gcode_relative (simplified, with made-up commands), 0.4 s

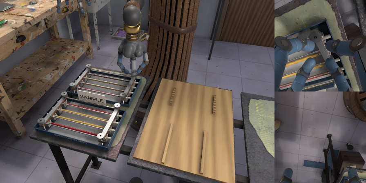R 462 -354 236, 0 0 -100, 0 100 0, 195, tips 0 -110 179, 109 0 179, 0 109 179, -109 0 179. L 502 318 102, 0 -1 -100, -82 57 0, 36, tips 0 28 179, 28 0 178, 0 -28 178, -28 0 178. Camera 1049 1027 730, -48 -59 -65, -77 63 -1

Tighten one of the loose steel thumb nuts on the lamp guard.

T2 G91 G1 X24.1 Y15.4 Z-0.5 A0.0 B-0.2 C46.4 S35.4
